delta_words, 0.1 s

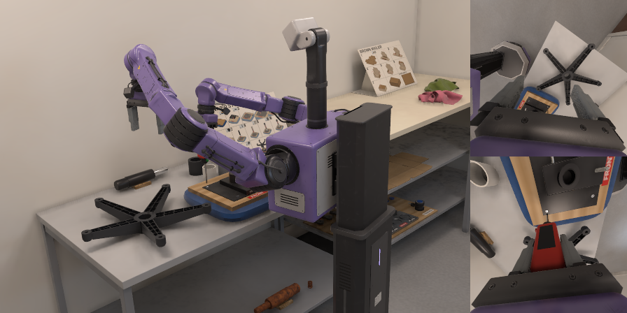R -162 656 1960, -15 98 -13, 64 0 -76, 46. L -295 466 1582, 0 100 0, -87 0 49, 94. Base. Camera 1600, -2 34 94, 100 6 0

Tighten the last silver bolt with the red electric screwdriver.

R down 6 close 10 L right 0
